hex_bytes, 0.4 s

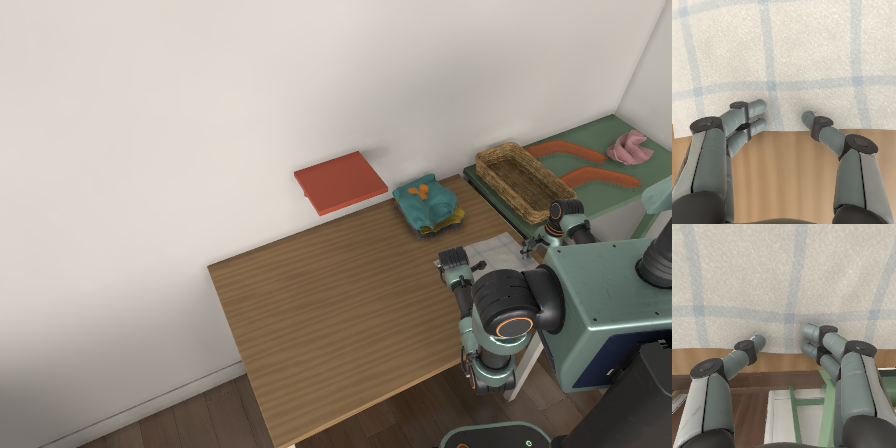R 607 1279 995, -15 99 -2, -47 -6 88, 39, tips 0 -29 146, 12 27 147, -12 27 147. L 366 1277 882, 33 92 21, 31 11 -95, 38, tips 0 28 145, 12 -27 146, -12 -27 146. Base. Camera 1297, -2 74 68, 100 3 0

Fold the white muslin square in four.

8027FF7FC8037F2804C0B80083C7FD8007BD8008007C28008018027F7800800800BF08007BA803800834801800835801800800800
